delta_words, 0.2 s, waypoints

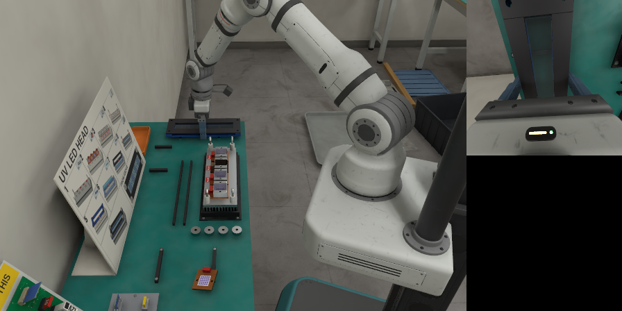R -106 781 1168, 0 100 0, 0 0 -100, 90. Base. Camera 1600, 0 61 79, 100 1 0

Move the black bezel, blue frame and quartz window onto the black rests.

R up 2 tipaway 0 open 12 B501500500
